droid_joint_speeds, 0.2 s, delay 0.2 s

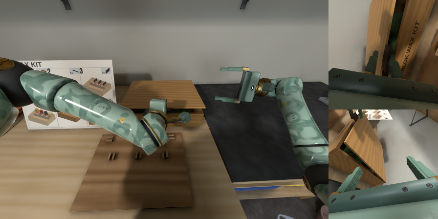R joints 57 36 -10 79 136 -88 -108, 647 -235 189, 35 93 -12, 29 1 96, 110. L joints 116 16 -111 123 59 -106 56, 560 7 131, 89 -13 -43, -43 5 -90, 26. Torso joints 197. Base. Head 0 42. Camera 215 0 436, 74 0 -67, 0 -100 0

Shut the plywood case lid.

[0.00, 0.00, 0.00, 0.00, 0.00, 0.00, 0.00, 0.00, -0.06, -0.01, -0.04, -0.01, -0.06, -0.02, 0.03, 0.77, 0.000, 0.000, 0.000, 0.00, 0.00, 0.00]
